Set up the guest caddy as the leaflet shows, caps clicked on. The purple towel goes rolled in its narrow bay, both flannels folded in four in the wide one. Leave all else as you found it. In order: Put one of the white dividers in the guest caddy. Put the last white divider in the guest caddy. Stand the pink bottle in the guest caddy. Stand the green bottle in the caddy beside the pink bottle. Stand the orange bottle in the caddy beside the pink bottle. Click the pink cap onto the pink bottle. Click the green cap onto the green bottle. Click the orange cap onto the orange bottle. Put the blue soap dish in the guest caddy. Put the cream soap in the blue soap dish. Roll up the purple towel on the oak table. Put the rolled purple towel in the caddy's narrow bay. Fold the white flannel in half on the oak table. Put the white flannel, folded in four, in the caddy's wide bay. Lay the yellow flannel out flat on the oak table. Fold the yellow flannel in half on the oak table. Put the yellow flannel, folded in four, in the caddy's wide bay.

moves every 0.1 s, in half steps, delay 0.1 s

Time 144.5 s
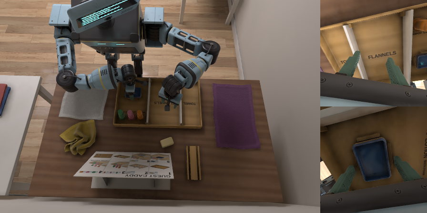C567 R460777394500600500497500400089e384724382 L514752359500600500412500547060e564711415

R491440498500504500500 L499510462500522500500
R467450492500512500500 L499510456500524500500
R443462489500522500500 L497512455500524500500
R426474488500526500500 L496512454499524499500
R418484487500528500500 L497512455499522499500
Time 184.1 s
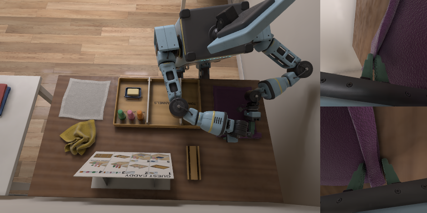C567 R597787328500599514497514401034e526734348 L632781328497544410501590544006e702742412

R500502500500500500493
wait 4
R499500499
hold
hold
hold
R501500499500500500494
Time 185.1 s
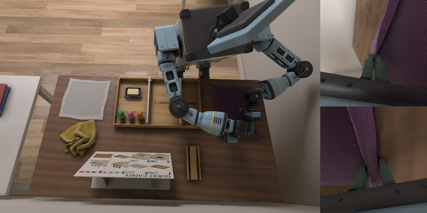C567 R597787327500599514497514401027e526735348 L632781328497544410501590544006e702742412

R501500496500500500490
hold
R500500497500500500492
R500500497
R500500497500500500495
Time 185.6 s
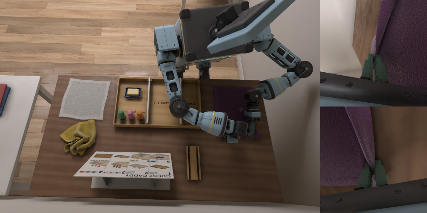C567 R597787327500599514497514401010e526734348 L632780328497544410501590544006e702742412

R500500494500500500495
hold
R500500497
R500500497
hold
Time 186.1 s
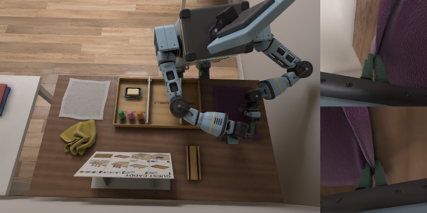C567 R597787326500599514497514401008e527734348 L632781328497544410501590544006e702742412

hold
hold
R500500497497500500500 L500500497503500500500
R500500494492500501500 L500500494508500499500
R498498490482500500500 L499498489516500500500
R498496487476500500500 L500498484521500500500
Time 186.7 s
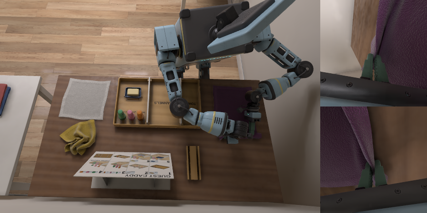C567 R597787325500600509497509400008e526734348 L632781327497548412501588548006e702741411

R499496486473500500500e486484495 L500498482525500498500
R500496484470500500500 L500498482527500500500
R500494484469498502500 L499498483528498501500
R499494486470500500500 L498498485527500500500e487464470
R498492485470500500500 L499496483528500498500e484466470
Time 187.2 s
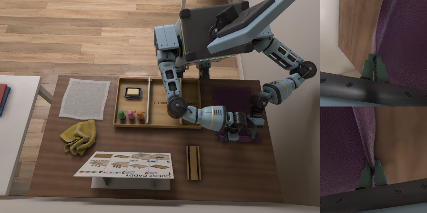C567 R597785321499598481497481402008e523731347 L632780322498568427502573568006e699734404

R498492485470500500500 L499496483527500500500e483472471
R500492484470500500500 L498496485524500500500e483478474
R499494483469500502500 L499496483520500499500
R499490480469500502500 L499494480510500501500
R500494479472500502500 L499498480501500501500
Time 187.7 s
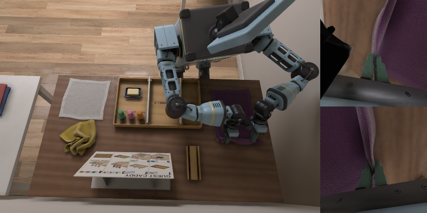C567 R597783316499588453497453412008e521728346 L632779317498582443503557582006e695727396

R500492476470500500500 L501496477490500499500
R500492476470500500500 L501496477479500500500
R499490480470500500500 L499494483473500500500
R499488489469500502500e507490501 L501492493470500500500
R500488503470500500500 L502490504469500499500
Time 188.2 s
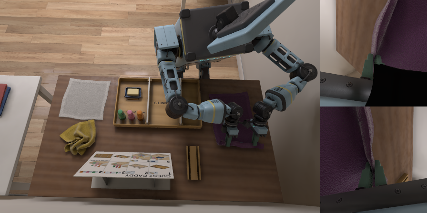C567 R597780310498572430497430428007e522728346 L632778312498572431502569572006e694729396

R500488516473500500500 L503492518470500500500
R500496527477500501500 L502500528477500501500
R502504531485500502500 L501506533483500501500
R499510531490500502500 L501510533489500501500
R500512530494500500500 L500512530493500499500
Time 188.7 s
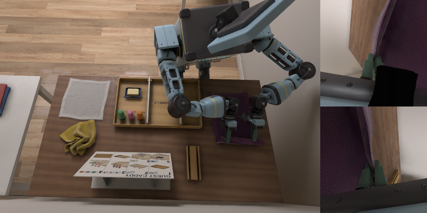C567 R597779317497555416498416445007e526728347 L632778320497555416501584555006e699736405

R501510523497500500500 L501510523
R501506514497500500500 L501508514
R498502506
R499502501 L501502501
hold
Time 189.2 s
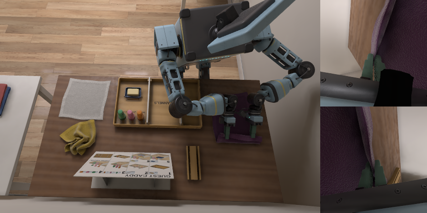C567 R597781320498553415498415447007e527730348 L632779323497554416502584554006e700738407

hold
R500502506503500500500 L500502503
R499504510506500500500 L502504507504500501500
R500504516510500501500 L501506514510500501500
R500506521513500501500e499496499 L500506518513500498500
R500506518511500499500 L501506514511498499500
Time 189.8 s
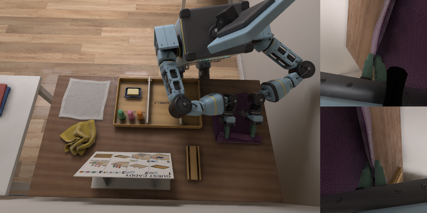C567 R597782322498557418499418443007e527730348 L632780325497557418502582557006e701737408

R501504511508500499500 L502504510508498499500e501488496
R500502506
hold
L500502500
hold
R500500500500500500513 L500500500500500500515
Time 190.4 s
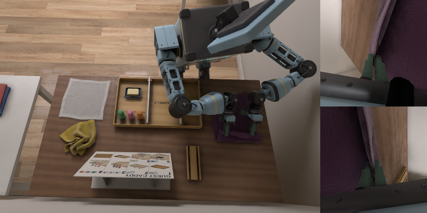C567 R597783325498562421498421438007e527730348 L632781327498562421502579562006e701735407

hold
hold
R499498499 L499498499
L500498497
hold
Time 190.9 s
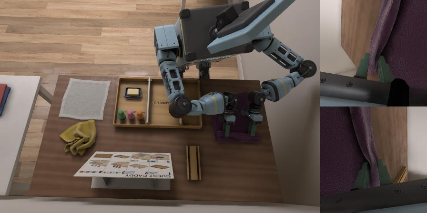C567 R597782325498562421498421438020e527730348 L632781327498562421502579562021e701735407

R501500499
hold
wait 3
R500496506 L500498503
R499492510 L500496506
R501486517 L501492508
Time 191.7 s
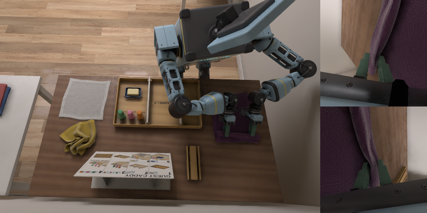C567 R597782325498562421498421438020e527730348 L632781327498562421502579562021e701735407

R500482524 L499490513
R500478527503500500500 L500488516503500500500
R502476525506500500530 L501486514507500501530
R501480517516500500500 L501484508516500500500
R501484508524500500500 L499484504524500500500
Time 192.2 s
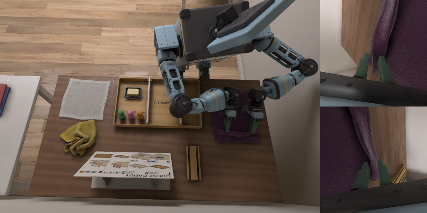C567 R598776332498565424498424436034e527728347 L633777331498565424502576565036e702732408

R499486501530502500500 L499484501530500500500
R500488497530502500500 L499488501531500498500
R501490496531500498500 L499488499530500500500
R500494497528500498538e486492498 L500490497530500500538e487470475
R501494496528500498500 L500492497530500500500
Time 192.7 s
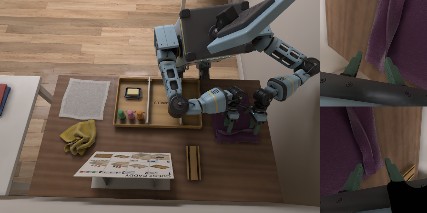C567 R597773332498583445498445417050e523727346 L633774331499583444502556583051e699724401

R501494493530500500500 L500494497530500500500
R499500492530500500500 L498498496530500500500
R499502492528500498500 L498500493530500500500
R499502492528500498500 L498502490530500500500
R501502490530500500500 L498502490530500500500
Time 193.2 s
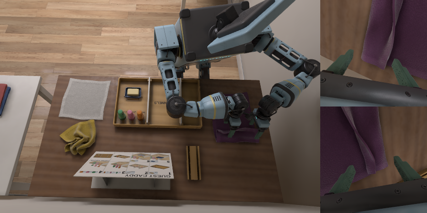C567 R597772330499595470497470405088e521728346 L632773329499595470503530595089e693720393

R501502490530500500500 L499502492530500500500
R501502490528500498500 L499502492528500498500
R499504489527502500500 L499502492527500500500
R499502492524502500500 L499502492527500500500e464492471
R500500494518500500500 L500502494520500499500
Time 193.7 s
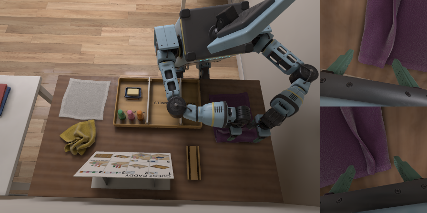C567 R597773328500600495497495400088e523729347 L632773327500600495503505600089e685720387

R500500494511500499500 L498500496511500499500
hold
R500500500501500499500 L500500500
hold
hold
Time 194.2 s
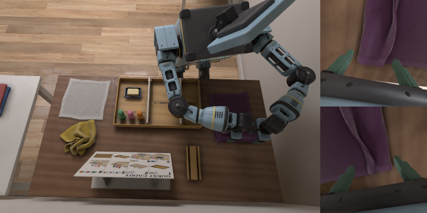C567 R597773327500600505497505400088e525730347 L632774326500600505503495600089e681719383

R500506500499500501504 L500506500500500500509
R500514500 L501516501497500500500
R500528500497500500500 L501528501
R500536500496500499500 L501536501497500500500
R500536500497500500500 L499536501497500500500
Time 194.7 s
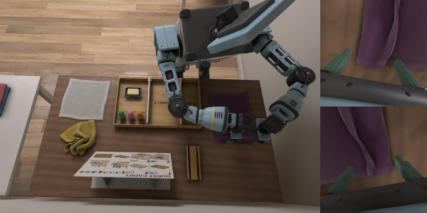C567 R597776327500600504497504400092e525731347 L633777326500600504503496600098e682721384

R500530500 L499532501
R500528500e499508501 L501528501
R500526500e499506501 L501526501
R500518500 L500518500
R500512500 L499510499
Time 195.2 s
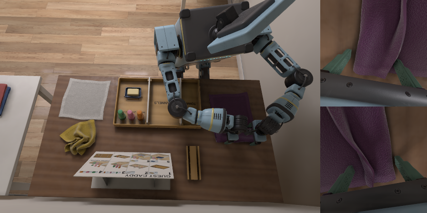C567 R597786327500600503497503400092e524735348 L632786327500600503503497600098e682725384

L500506500
R500502500
L500500500
hold
R500500500500500500493 L500500500500500500492
R500500497 L500500497
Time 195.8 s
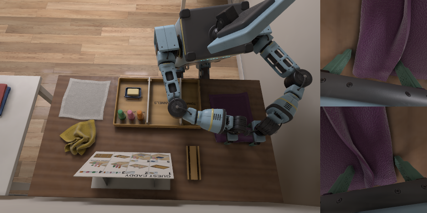C567 R597787327500600503497503400092e524736348 L632787327500600503503497600098e682726384

R500500494500500500490 L500500494500500500486
R501500493 L499500492
R501498493500500500492 L499500492500500500492
R498498493 L501500493
R498500493500500500494 L500500494500500500493
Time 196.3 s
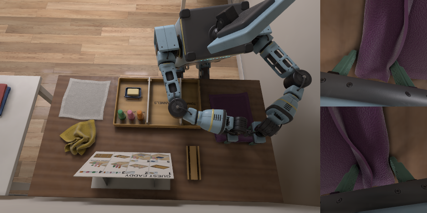C567 R597787325500600503497503400071e525735348 L632787325500600503503497600075e680726384

R501500493 L498498493
R501500493499500499493 L499500492500500500490
R500500494 L501500493500500500493
R500500494500500500493 L500500494500500500494
R501500493 L498500493
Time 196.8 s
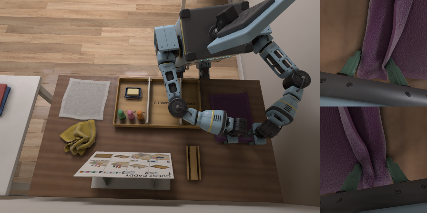C567 R597787324500600503497503400058e525735348 L632787323500600503503497600061e679726383

R501500493500500500494 L499500492499500499490
R501498493 L501500493499500499492
R500498494 L501500493500500500500
R498500496
hold
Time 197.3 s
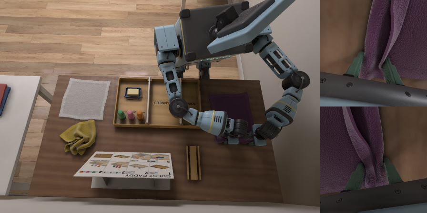C567 R597787322500600503497503400045e526735348 L632787321500600503503497600044e678726382

hold
hold
L500500500500500500503
R500500500500500500490 L500500500500500500492
R501500499500500500490 L500500497
R501500496500500500492 L501500496500500500490
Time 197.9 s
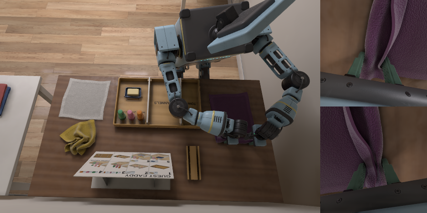C567 R597787322500600503497503400035e526735348 L632787321500600503503497600036e678726382

R500500494 L500500494
R500500494500500500495 L498500496500500500494
R500500494 L498500496
R500500494500500500493 L500500494500500500494
R500500494 L501500493
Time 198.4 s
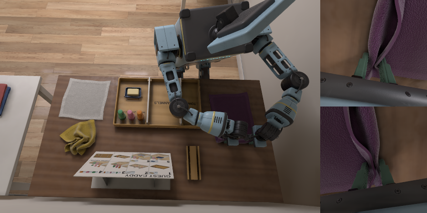C567 R597787320500600503497503400020e526735348 L632787320500600503503497600019e677726381

R500500494 L500500494
R501498496 L500500497
hold
R500500500
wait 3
R499500499500500500494 L501500499500500500494
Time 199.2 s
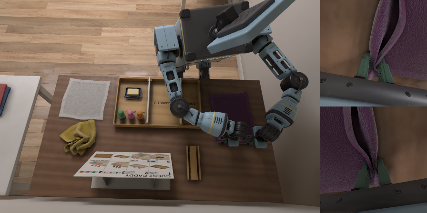C567 R597787319500600503497503400019e527734348 L632787319500600503503497600019e676726381

R500500497500500500491 L500500497500500500491
L498500496500500500493
R500500497500500500494 L500500497500500500494
R500500497500500500494 L500502497
R500500497 L500502497
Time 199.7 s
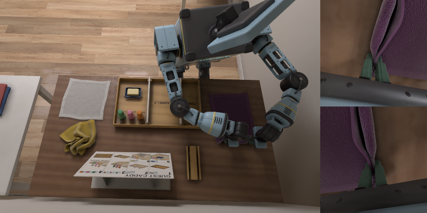C567 R597786319500600503497503400008e527734349 L632787318500600503503497600008e675726380

R500500497
hold
hold
R500498497494500500500 L500500497494500500500
R501496493490500502500 L499498492490500499500
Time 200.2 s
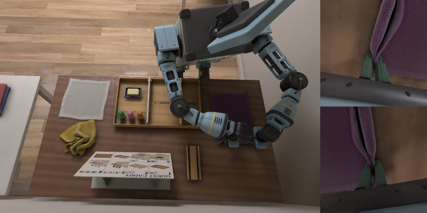C567 R597786318500600502497502400008e527734348 L632787318500600502503498600008e676726380

R499494489483500501500 L501494487483500501500e516490509
R500492484476500500500 L502492483477500501500
R499490483473500500500 L500490482473500500500
R500490482473500500500 L500490479470500500500
R499490480470500500500 L502490480469500502500
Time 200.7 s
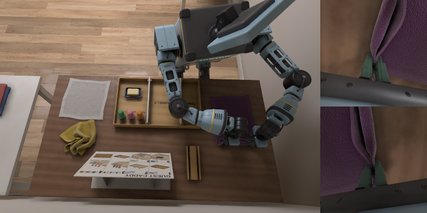C567 R597784315500599485497485401008e525733348 L632785314500599485503515599008e680725383

R499490480470500500500 L502490480470500500500
R499490483470500500500e493486496 L500490482470500500500
R499492483470500500500 L500490482470500500500
R499492486472500502500 L500492484470500500500
R499492489470500503500 L499492489470500500500
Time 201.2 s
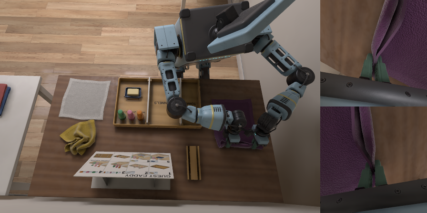C567 R597782310499591458497458409008e522730347 L632782309499591458503542591008e686725388

R498490493470500500500 L501490493470500500500
R499490499470500500500 L501490499470500500500
R499490504470500500500 L502490504470500500500
R501488511470500500500 L502490510470500500500
R501490517472500502500 L502490515470500500500
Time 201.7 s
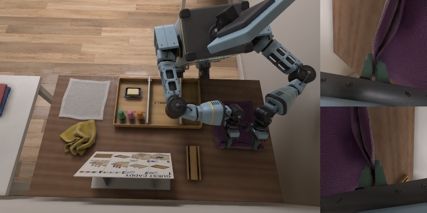C567 R597779308499575434497434425008e521730347 L632779308498576435502565576008e692729393

R500494524472500502500 L501494523470500500500
R500500530476500503500e514500502 L502498528476500500500
R501504533482500503500 L502504531482500500500e517516526
R500506530486500501500 L502506531486500501500
R500508530489500501500 L500508530489500501500
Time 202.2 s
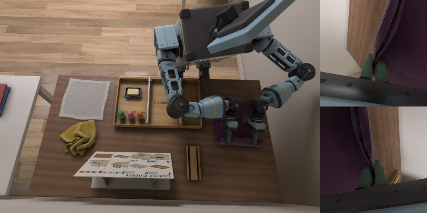C567 R597778316498557418499418443008e525730347 L632778316497557418502582557008e698735403

R500506524 L501508523493500499500
R501504514497502500500 L501504514496500499500
R500502506497500500500 L500502506497500500500
L501502501
hold
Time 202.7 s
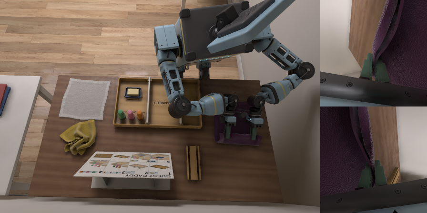C567 R597779321498553415499415447008e526732348 L632779320497553415502585553008e699737405

hold
R499506504507502501500 L500506506507500498500
R499510510514502499500 L501510511514500499500
R499512513517500499500 L501512511518498500500
R501512514518500500500 L501512511518498500500
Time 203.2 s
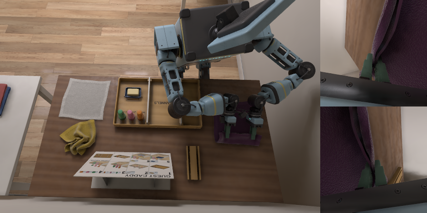C567 R597780322497559419498419441008e526733348 L632781322497559419502581559008e699736405

R501514508523500499500 L499512507521500500500
R500514503525500498500 L500512503525500498500
R499512501527500500500 L500512500528500498500e490474478
R499510501527500500516 L499510501527500500516
R500502506523500499500 L500502506523500501500
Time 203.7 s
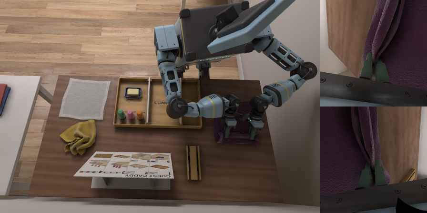C567 R597784324498577436498436423010e523735348 L632785323498577436502564577013e697731400

R501494511517500499530e494490498 L501496511518500500528
R501496514516500500500 L500498516517500499500
R501498514516500500520 L500500516514500499520
R501496514514500499500 L500496516513500501500
R500498516513500501519 L500498518514500499519
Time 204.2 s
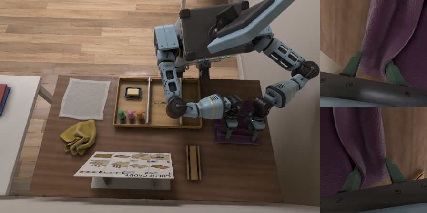C567 R597782327499586449497449414056e522733347 L632782326498585448502552585056e697727399

R501496514510500501500 L501496514511500499500
R501498514511500499519 L501498514513500501519
R500498503511500499500 L502496504513500501500
R498498493511500499519 L500498494511500499519
R499498489511500499500 L499498489511500499500
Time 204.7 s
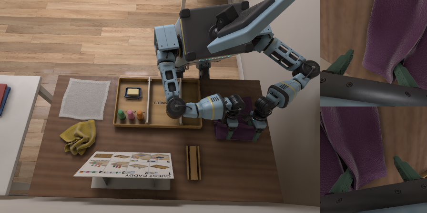C567 R597781329499590457497457410094e522733347 L633781328498590457502543590095e696725398

R499498489510500501500 L499498489511500499500
hold
hold
R501498501500500500500
hold
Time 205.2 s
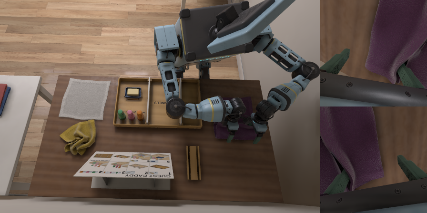C567 R597780327499593463497462407104e521733347 L633781327499593462502538593104e694724395

hold
hold
R500502500503500500497 L500502500503500500497
R500508500514500499500 L499508501514500499500
R500514500525500498497 L499514501527500500497
R500516503530500500500 L500516503530500500500e474492475
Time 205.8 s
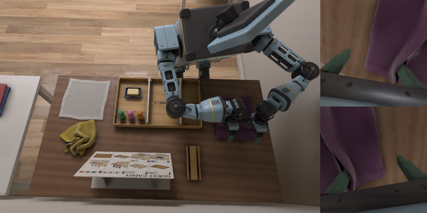C567 R597781327499595470497470405098e521734347 L632782327499595470503531595098e691724392

R500518506530500500497 L499516504530500500497
R500514506528500498500 L499512504527500500500
R500512500523500499500 L499512504524500500500
R500512500521500500500 L500512503521500500500
R500510503520500499493 L499510501520500499493
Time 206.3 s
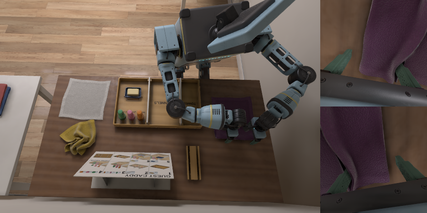C567 R597786328500600495497495400095e523737348 L632786328500600495503505600095e684724386

R500506503511500499500 L500506503511500499500
R499502501503500500492 L500502503504500501492
R501500499 L501500499
R500500494500500500493 L500500494500500500493
R499500492 L498500493
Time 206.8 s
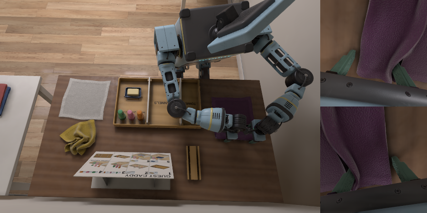C567 R597787328500600503497503400074e524737349 L632787328499600503503497600074e682725385

R499500492500500500490 L499500492499500499492
R501500493500500500490 L501500493
R501500493500500500493 L501500493500500500490
R499498492 L499500492500500500490
R499498492500500500490 L498500493500500500494
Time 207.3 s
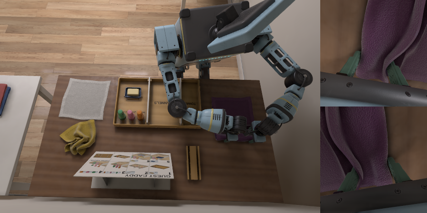C567 R597787326500600503497503400063e525737349 L633787326500600502503498600055e681725384

R499500492 L500500494
R500500494 L501500493500500500490
R500500494500500500490 L501500493
R501500493500500500490 L498500493500500500494
R501500493500500500492 L498500493
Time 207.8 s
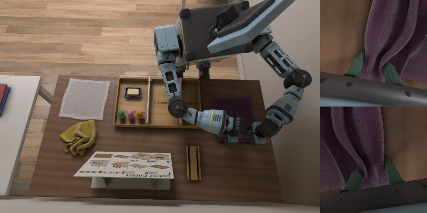C567 R597787324500600503497503400043e525737349 L632787324500600502503498600042e680725383

R500500494500500500490 L500500494500500500494
R500500494499500499493 L500500494
R500500494499500499490 L500500494500500500494
R500500494 L500500494
R500500494499500501494 L501500496500500500494
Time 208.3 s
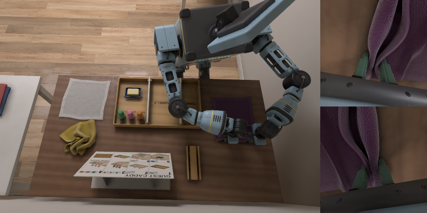C567 R597787323501600503497503400024e525736349 L632787322500600503503497600024e678725382

R500500494 L501500496
R500500494 L500500494
hold
hold
hold
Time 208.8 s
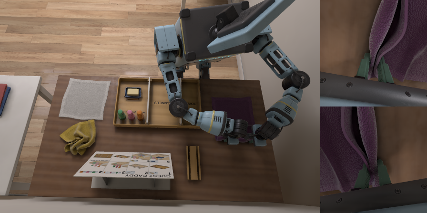C567 R597787321500600502497502400018e526736349 L632787321500600503503497600019e678725382

R500500500500500500493 L501500499500500500493
R500500497500500500491 L500500497500500500491
L500500497
R500500497500500500493 L500500497500500500494
R500500497500500500493 L500500497500500500494
R500500497500500500494 L500500497500500500495
